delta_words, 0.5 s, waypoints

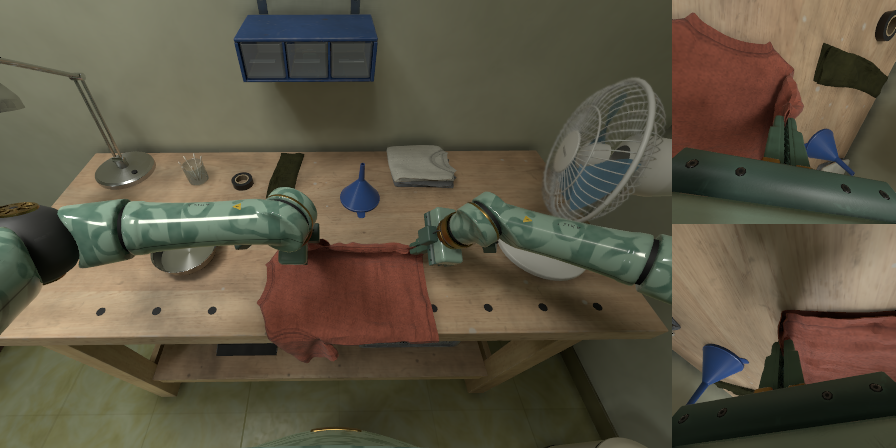R 185 559 395, -31 89 34, 0 36 -93, 3. L -77 500 373, -2 88 48, 0 -48 88, 3. Base. Head 0 50. Camera 1490, 0 77 64, 100 0 0

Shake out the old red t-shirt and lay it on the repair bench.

R down 7 near 9 tipaway 3 tipright 2 open 2 L down 25 near 37 tipaway 1 tipright 1 open 3 B500500500
